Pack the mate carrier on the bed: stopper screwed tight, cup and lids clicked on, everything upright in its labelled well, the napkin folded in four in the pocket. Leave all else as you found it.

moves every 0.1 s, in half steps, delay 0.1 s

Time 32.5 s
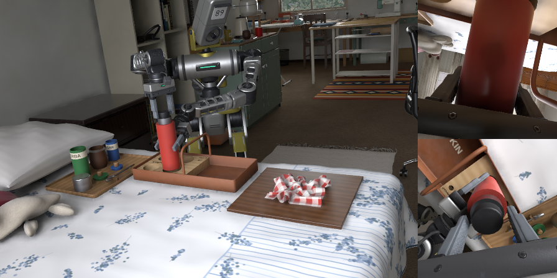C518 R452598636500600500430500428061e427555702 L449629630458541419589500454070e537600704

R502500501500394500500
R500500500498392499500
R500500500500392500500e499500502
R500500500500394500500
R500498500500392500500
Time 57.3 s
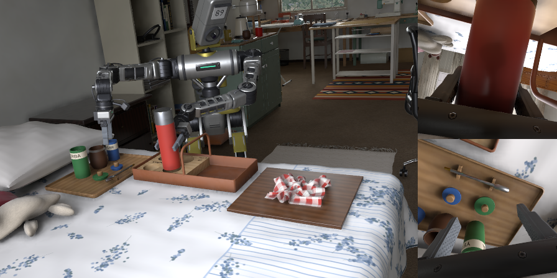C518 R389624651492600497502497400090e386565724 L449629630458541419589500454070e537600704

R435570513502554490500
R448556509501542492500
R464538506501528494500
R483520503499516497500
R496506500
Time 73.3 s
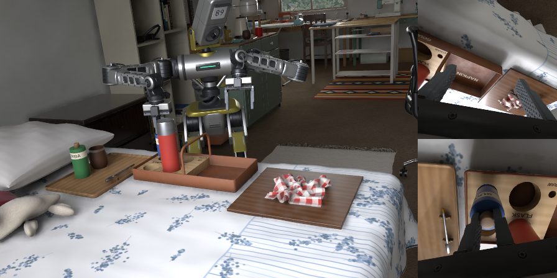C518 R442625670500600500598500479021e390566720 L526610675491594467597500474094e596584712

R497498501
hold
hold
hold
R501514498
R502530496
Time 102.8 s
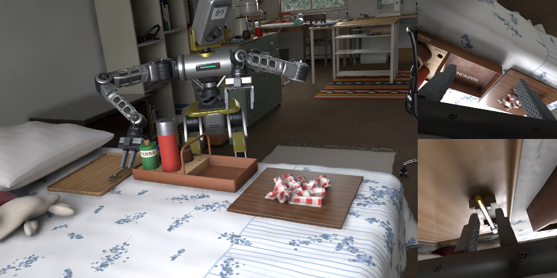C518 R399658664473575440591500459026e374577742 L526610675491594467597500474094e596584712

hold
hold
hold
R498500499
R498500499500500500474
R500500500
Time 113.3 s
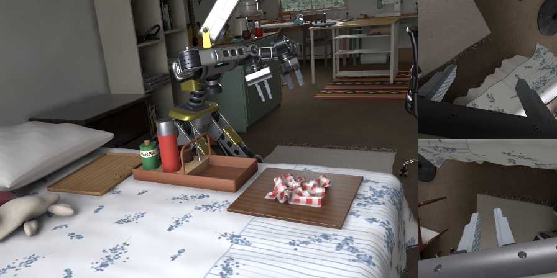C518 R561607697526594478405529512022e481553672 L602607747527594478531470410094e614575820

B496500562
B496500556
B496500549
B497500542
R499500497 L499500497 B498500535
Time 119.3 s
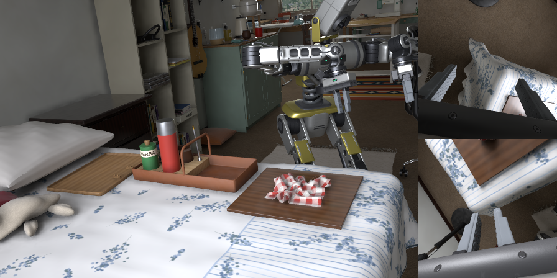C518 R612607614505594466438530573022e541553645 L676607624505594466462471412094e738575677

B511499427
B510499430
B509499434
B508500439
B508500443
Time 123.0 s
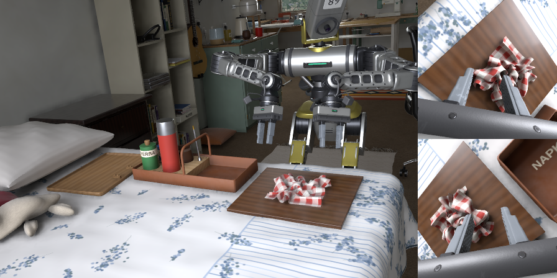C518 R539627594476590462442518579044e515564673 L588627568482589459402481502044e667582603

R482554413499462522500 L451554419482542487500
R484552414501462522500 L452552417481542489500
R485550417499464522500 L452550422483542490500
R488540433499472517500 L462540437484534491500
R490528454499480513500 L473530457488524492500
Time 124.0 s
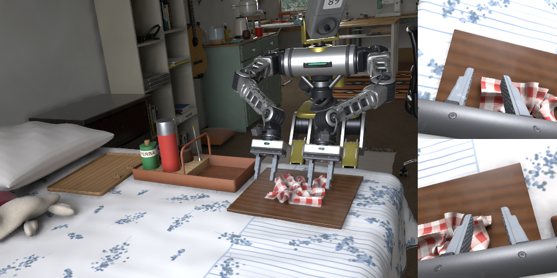C518 R534644567473584452413500549044e532578660 L572644542473584452413500549044e647588608

R500500500
R499502497500500500488 L500502500500500500490
R491522490497500501500 L497516501
R485546480494500504500 L495532502
R483560479494500504500 L492540503
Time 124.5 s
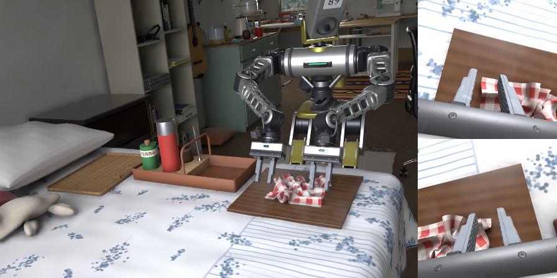C518 R533647565473583451413500549032e533580660 L572647541473584452413500549034e646589608

R487556485495500502500 L493538501
R498536504500500500500 L495538502
R514514524506500496500e485494504 L496534505
R521506522506500496500e488484503 L500528504
R521510512 L502522505
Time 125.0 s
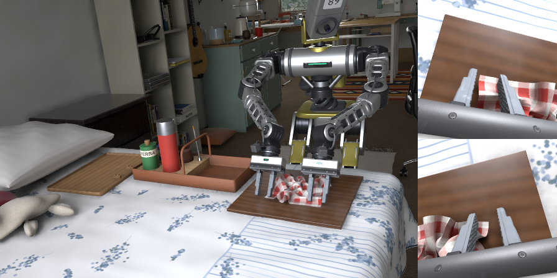C518 R533658566473583452413500549032e536586659 L571657542473584452413500549034e641595611

R517510506 L501512503
hold
hold
hold
R504508502503498499495 L501508503501500498495
hold
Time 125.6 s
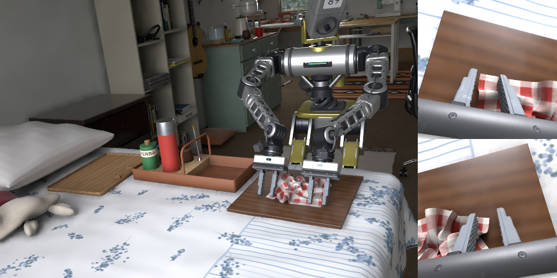C518 R535658567472583451413500549032e536586659 L571658543473583452413500549034e642595611

R504508502503500499495 L502508501501500498495
hold
R501508503503500499495 L504508500501500498495
hold
R498508504502500501495 L505508498501500498495
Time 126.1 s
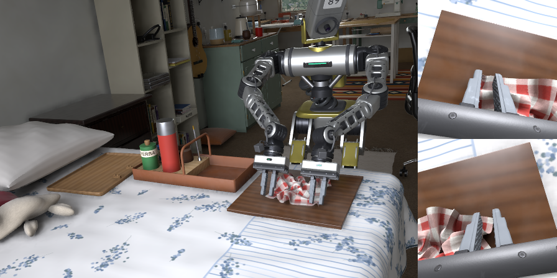C518 R536658566473583451413501549018e537586659 L570658543472583452413499549019e642595611

hold
R498508504503500499496 L507508499501498498496
hold
R497508503502500501497 L507508499502498496497
hold
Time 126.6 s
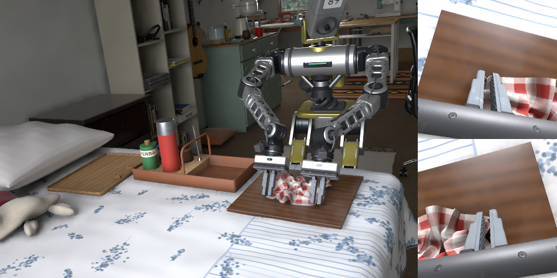C518 R536658566474583451413501549004e536586659 L570658543472583452413499549006e641595611

R499508502503500499497 L505508498501500498497
hold
hold
hold
R501496503 L505496498
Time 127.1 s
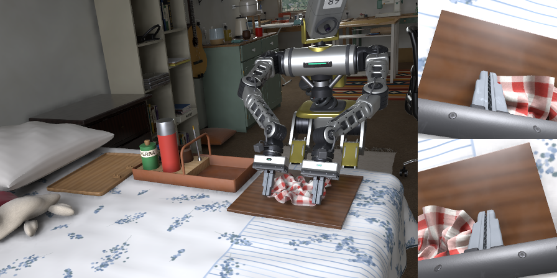C518 R535658566473583452413500549002e537586659 L570658543472583452413499549002e642595611

R501476503502500501505 L505476498
R500460500 L501458498
R498454499 L500454500e512472488
R498468499 L500468500
R500484500 L500484500
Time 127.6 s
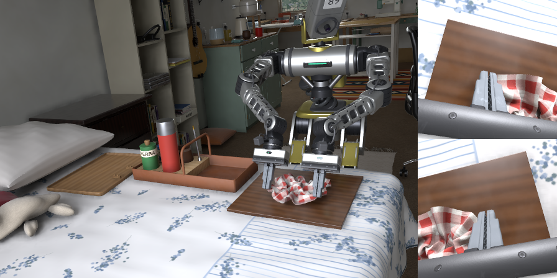C518 R535650567473584452413500549002e534581659 L571650543473584452413500549002e645590609

hold
hold
hold
R488480503491500505490 L508478497491500505500
R474458508483500508500 L515454496483500510500
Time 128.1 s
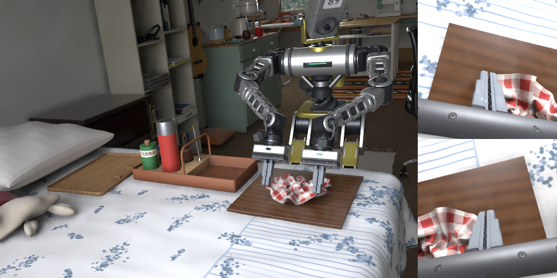C518 R534647567472582450413500549002e531579660 L572647542472582450413500549002e647589608

R467442510480500511500 L516436494476500514500
R466436507476500514500 L512428492476500515500
R469426501476500515500e468460523 L508420486476500515500
R472420494476500514500e475462522 L502414481474500515500
R475414487475500513500e485462515 L496414479474500515500
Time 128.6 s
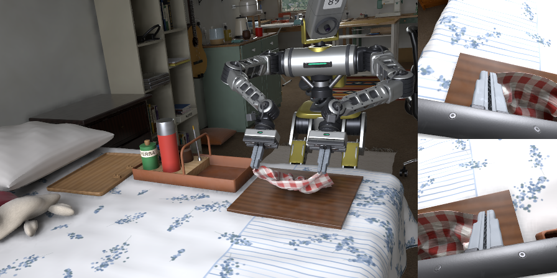C518 R526630568464567435413500549002e522570666 L575629540463566434413500549002e660585604

R478410481474500515500e490466513 L494410475476500515500
R480410480476500515500 L494412473476500514500
R481410478476500514500 L492412474476500514500
R481412478476502514500 L491416476477500512500
R483414479476500514500 L491418476477500512500
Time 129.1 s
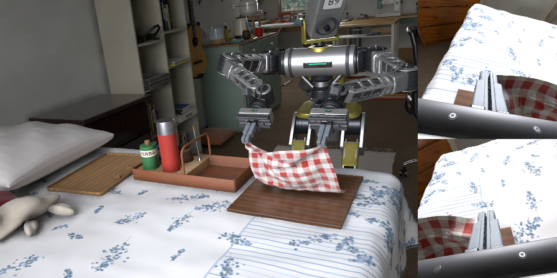C518 R521606563456545422413500549002e519562670 L573604533456543421413500549002e664580603

R486422483480500511500 L492426479483500510500
R489432486485500509500 L494436484488500508500e498474499
R492444492489500506500e504478502 L499454497490500507500e504482500
R501456503491500505500e500476504 L508476512494500504500
R515492524e488492512 L517502530495500502500
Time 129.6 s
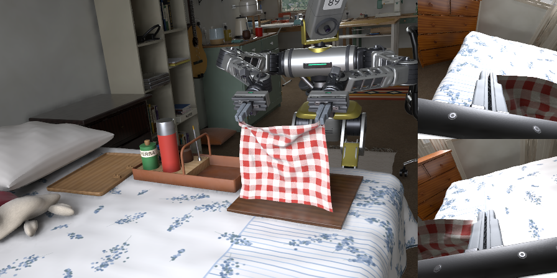C518 R518585560453527416413500549002e519555672 L572587531453528416413500549002e665575603

R524530544 L525526542
R530548555 L530540551
R533550559 L532546556
R533552559 L533552559503500499500
R534554557503500499500 L534554557
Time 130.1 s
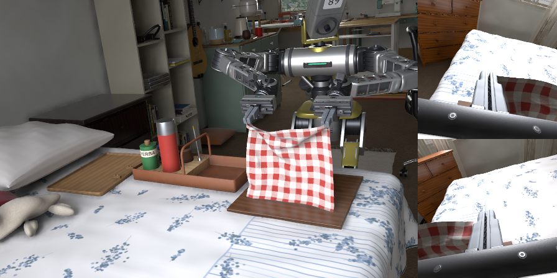C518 R525595573453527416413500549002e514558676 L579596543453527416413500549002e675580603

R534556557505500498500 L532556556503500497500
R533558559506500496500 L532558556506500496500
R531560558506502496500e495518502 L532560556506500496500
R532560556506502496500e499518497 L533558559506500496500
R536558558508500497500 L535554559508500497500
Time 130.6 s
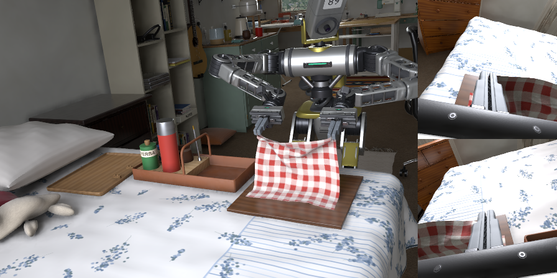C518 R535613591454532418413500549002e511564678 L589613561454533418413500549002e687588607

R536552562509500495500 L536550562509500495500
R536544566510500493500 L537542565510500493500
R539536570511500494500 L538536567511500494500
R542528573513500495500 L541528571512500492500
R544522574514500493500e502506496 L542522573512500492500
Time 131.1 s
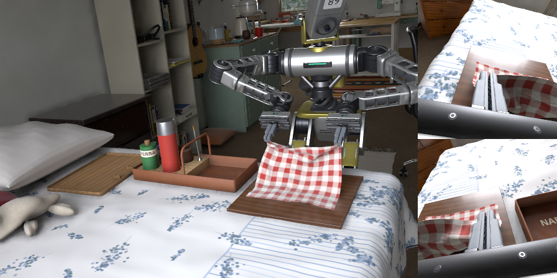C518 R545623608456541421413500549002e510569678 L599624578455542421413500549002e693592610

R543518572513500490500e506504492 L540518573514500493500e520498509
R540516568514500493500 L538516567514498493500e517496506
R532514556511500494500 L531512553510500493500
R521510540506500496500 L522512538507500494500
R511504520503500499500 L511506520
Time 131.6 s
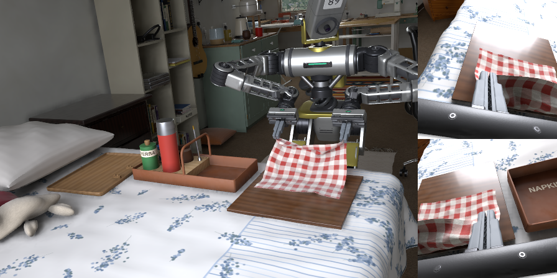C518 R555628626459553426413500549002e511571677 L609628596458553426413500549002e699592612

hold
hold
R501500498
L500500500
R494504489501502498500 L494504489
R483512470 L483510470
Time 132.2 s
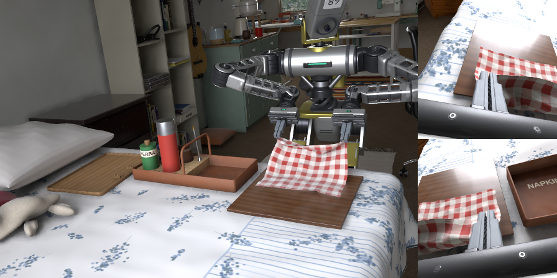C518 R556628627459554426413500549002e512572676 L609628597459554426413500549002e699593613

R471520452500502500500 L471516452502502501500
R463524440 L464522438502504501500
R461526435503502499500 L460526432503504499500
R460532436509502495500 L460530432506504496500
R465540441516502489500 L463538435513502490500
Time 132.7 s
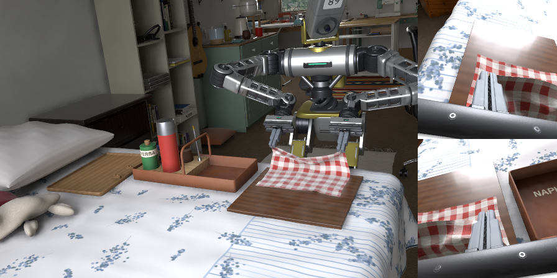C518 R548634614457555428414500551002e511573677 L602634584458555428414500550002e695593611

R467546446524502485500 L464544442522502486500
R471548452528502482500 L467548450528502482500
R474548460528500482500 L473550457530502483500
R478546466527500484500 L478550466529502484500
R482544472524500485500 L482546472526500485500
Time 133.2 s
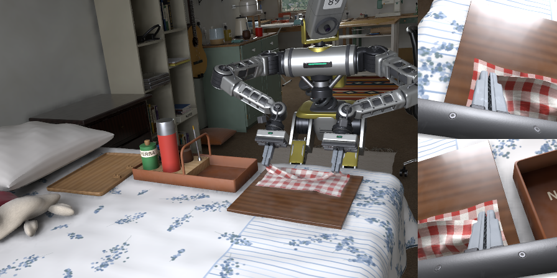C518 R538648598466576445415500552002e513575675 L592647567466576445415500552002e679591606

R486540476522500486500 L485540476522500486500
R489536480518500488500 L487536479519500487500
R492524488512500492500 L493526486513500490500
R497512497
L500502500502500501500
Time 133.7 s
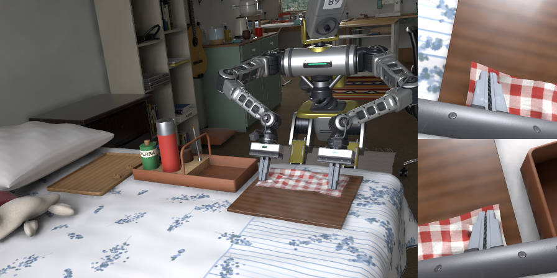C518 R535657593475588459415500552002e516578672 L588657561475588459415500552002e669592605

hold
R500500500
hold
hold
R505480509494500504500e493480506 L507480510491500505500
R511458520485500509500 L513458519483500510500
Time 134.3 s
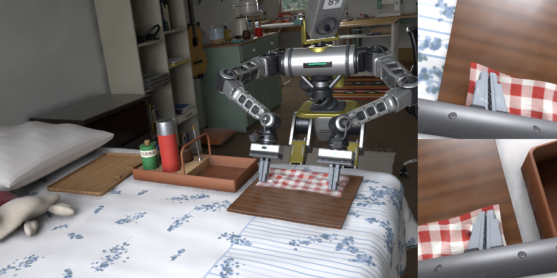C518 R536656593475587458415500552002e516578672 L588656562474587459415500552002e669592605

R518446528479500513500 L518446528479500513500
R520446533478500514500 L518446532479500513500
R521448536478502514500 L521448536478500514500
R523456537481502513500 L523456537481500513500
R517472525485500509500 L518474528487500510500
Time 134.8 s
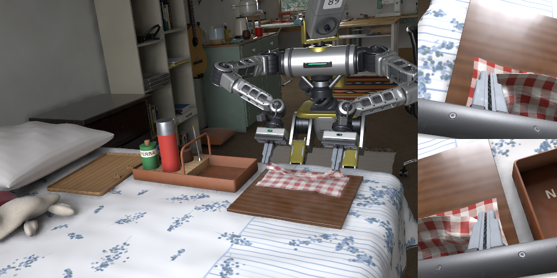C518 R541642602465574442415500553002e511571677 L594642571464573442415500552002e683589606

R506492511493500506500 L508492512494500504500
R491520491505500498500 L495518491503500497500
R482540477515500491500 L485540476513500490500
R480544471518500488500 L482546472518500488500e458496490
R484540473516498488500 L483540475518500488500
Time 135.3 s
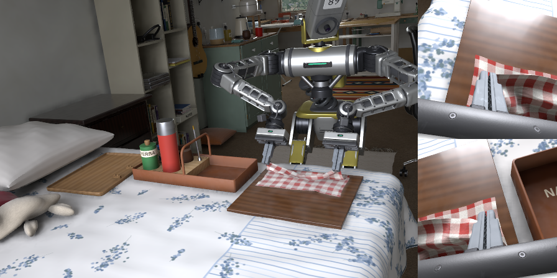C518 R540645601465575444415500553002e511572677 L593646570466575444415500552002e684590607

R486538478516500488500 L486536476517500490500
R487538481516500489500 L489536480517500490500
R490534483516500489500 L489534484516500489500
R493528486515500491500 L490528487515500491500
R495516491509500495500 L495516491509500495500
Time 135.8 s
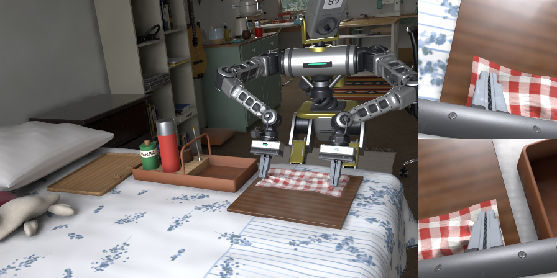C518 R536655595474586457415500553002e514576673 L590656564474586457415500552002e673590605

hold
hold
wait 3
R499500502
hold
hold
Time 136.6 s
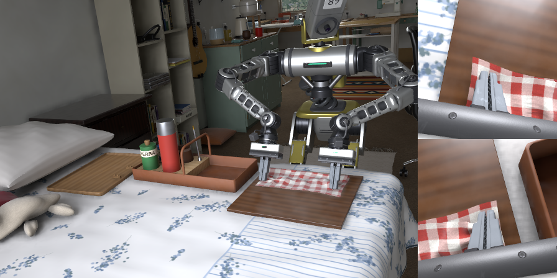C518 R536657595475588459415500553002e515577672 L590657563475588459415500552002e671591605

hold
R500500500500500500536 L500500500500500500536
hold
hold
hold
R500492500 L500488500
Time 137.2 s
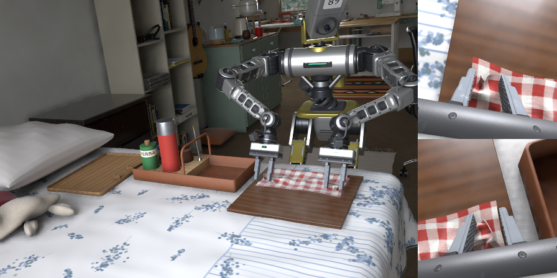C518 R536657595475588459415500553038e515577672 L590657563475588459415500552038e671591605

R500474500 L499464502
R508460492 L500448520497500503500
R522456481503500499500 L502448549491500505500
R537464471e530480472 L502462573485500509500
R548474462503500497500e540488463 L502482589482500512500
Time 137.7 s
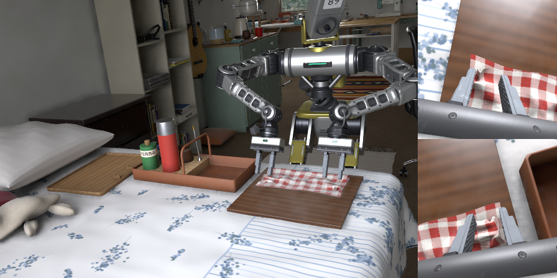C518 R539648592475588460415500553038e518572670 L590646571472585455415500552038e677587605

R553486456505500498500e551498459 L502496595482500512500
R556496453505500498500 L499498596483500510500
R558500454503500497500 L484502589485500509500
R554500456503500497500 L459510578488500508500
R545500463503500497500 L447516560493500506500
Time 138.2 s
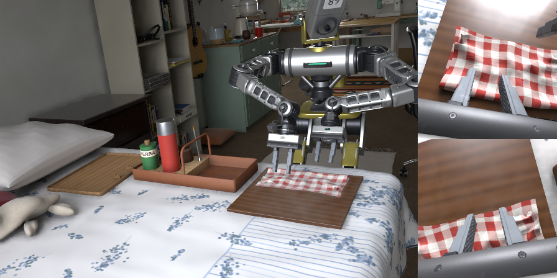C518 R554646580477590464415500553038e534575659 L587645596464573442415500552038e672594606

R533500471 L453516536
R522498481501500498500 L469510517
L486504507
L496500500
hold
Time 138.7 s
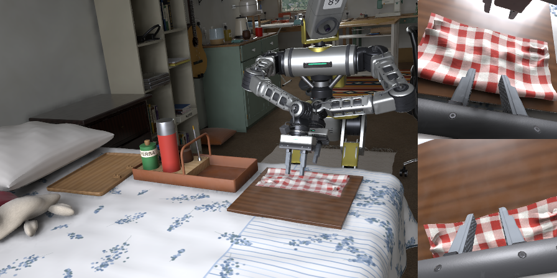C518 R561646574479591466415500553038e541577656 L578647603463571440415500552038e664598607

hold
R498520499500502500497 L495516502500502500500
R496542498 L491532505500506500500
R497548501500504500500 L492538503
R497542501 L495534502
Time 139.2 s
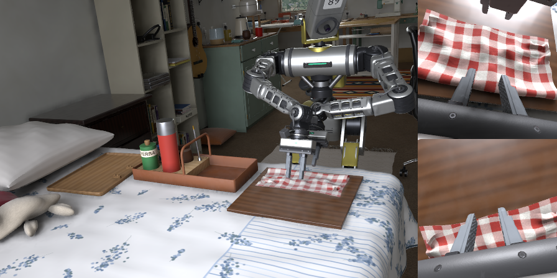C518 R560652574478591466416500554035e543581655 L577652603462571441416500554038e663600608

R500536500 L497528503500502500500
R500530500 L499524502
R500516500 L500514500
L500504500
hold
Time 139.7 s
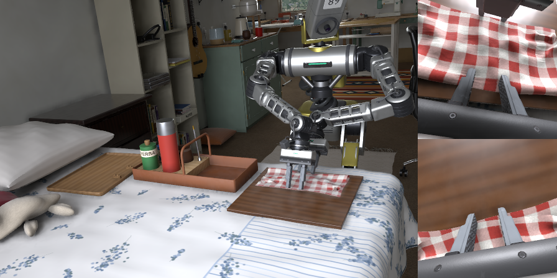C518 R560658574478591466416500555035e544585655 L576657604461571441417500555038e663602609

hold
R499506502500500500495 L500504500500500500495
hold
R500506500500500500495 L502504501501500498495
hold
R500506500503500499495 L500504500503500499495
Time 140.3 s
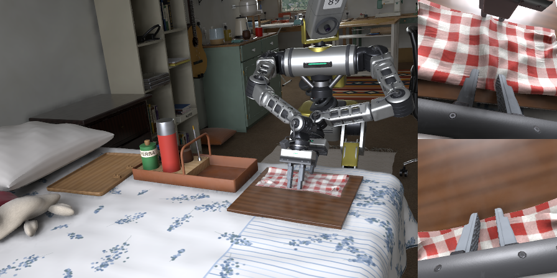C518 R560658574477591465416500555026e544585655 L576657604461571441417500555028e663602609

hold
R499506502500500500495 L503504499500500500495
hold
R499506502500500500495 L503504499501498498495
hold
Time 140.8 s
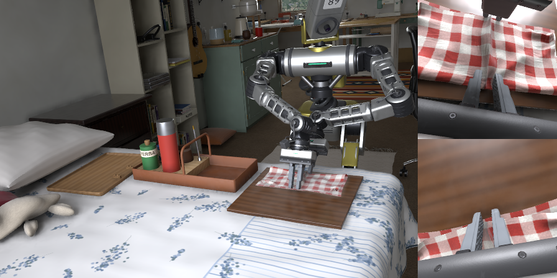C518 R560658574477591465416500555011e544585655 L576657604461571441417500555014e663602609

R500506500503500499497 L500504500501500498496
hold
R499506502500500500497 L501504498502500501497
hold
L502504501501500498497
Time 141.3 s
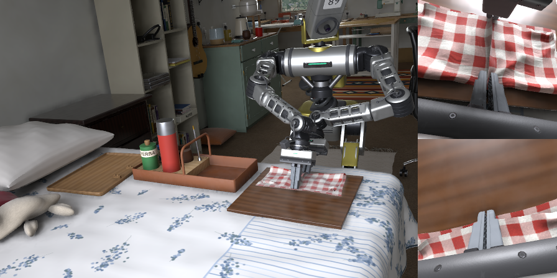C518 R560658574478591465416500555002e544585655 L576657604461571441416500555005e663602609

hold
hold
hold
R499496502e502488496 L500494500
R499478502e494480499 L500476500502500501505
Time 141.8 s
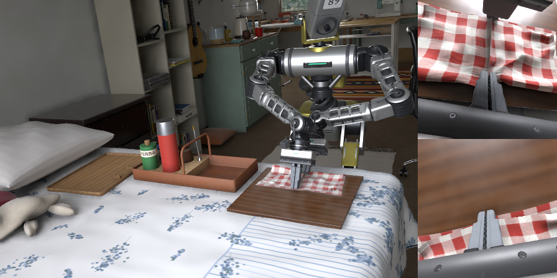C518 R560658574478591465416500555002e544585655 L576657604461571441416500555002e663602609

R500464500e492478499 L500462500
R498460499 L502460501
R500470500 L500470500
R500486500 L500488500
hold
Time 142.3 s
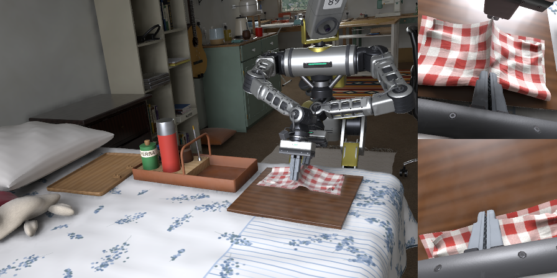C518 R560650575478591466416500555002e542579655 L576649604461571441417500555002e663599607

hold
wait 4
R504514502 L501512503
R505526504 L503524503
R504528506 L504528506
R506524507 L505524509
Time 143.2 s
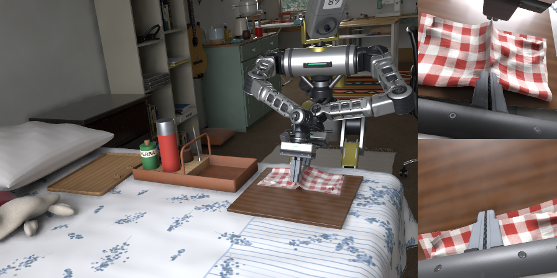C518 R561653575478591466416500555002e543581655 L577652604461571441416500555002e663600608

R507520510 L505520509
R507516510 L505516509
R504508506 L504510506
R501502503
hold
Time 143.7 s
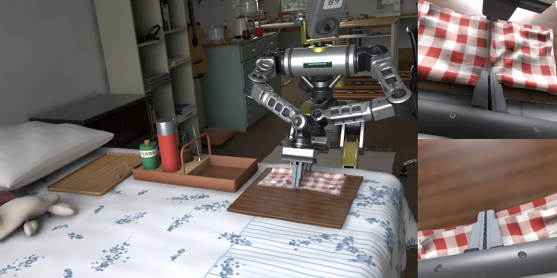C518 R562658577478591466416500555002e542583656 L578657606461571441416500555002e664603609

hold
R500500500500500500536
hold
hold
hold
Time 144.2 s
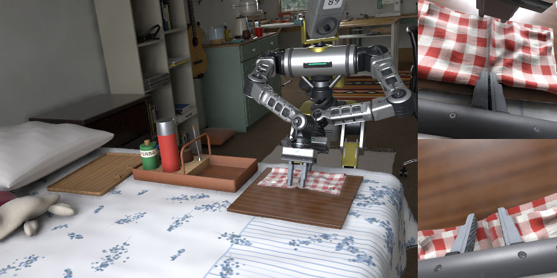C518 R562658577478591466416500555038e542583656 L578657606461571441416500555002e664603609

R500498500
R496492498500496500500
R493484497500492500500
R492482499500492500500
R492486499500492500500
R496492498
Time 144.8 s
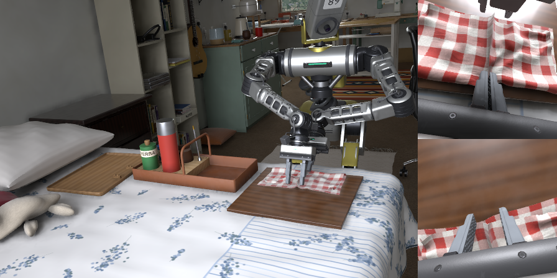C518 R561655577479591464414500550038e539581657 L578657606461571441416500555002e664603609

hold
hold
hold
R506510501499496497500
R511520500498494495500
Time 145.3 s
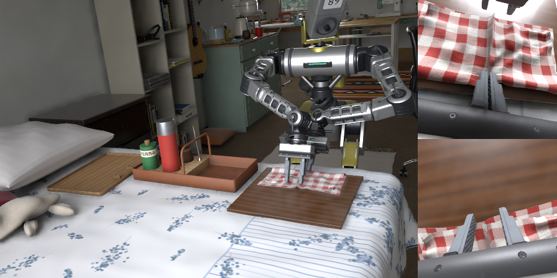C518 R560654576480591464413500549038e539581657 L578657606461571441416500555002e664603609

R506524501
R502522501
hold
hold
hold
R500506500501498498495
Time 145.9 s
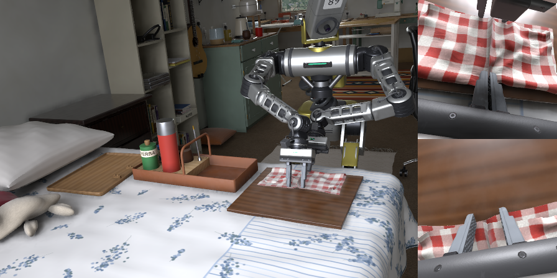C518 R562658577483591463412502547038e539584657 L578657606461571441416500555002e664603609

hold
R500506500500500500500
R502506501500500500495
hold
R502506501499500497495
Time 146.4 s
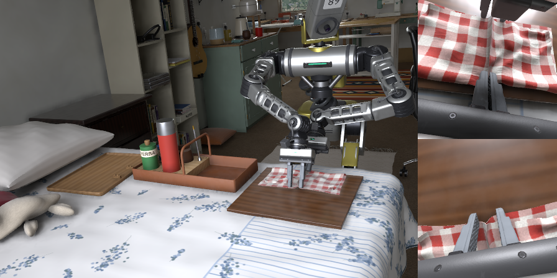C518 R561658577483591463411502546029e539584657 L578657606461571441416500555002e664603609

hold
R502506501500500500495
hold
R502506501501500498495
R502506501501500498500
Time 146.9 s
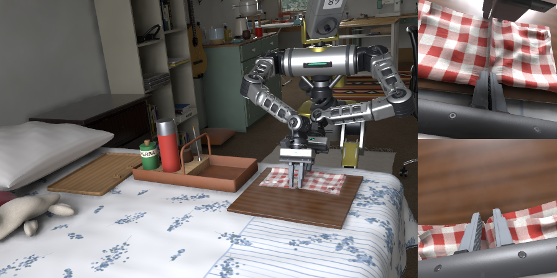C518 R562658577483591462411503546015e539584657 L578657606461571441416500555002e664603609

R499506502500500500495
hold
R499506502502500501497
hold
R497506501502500501497
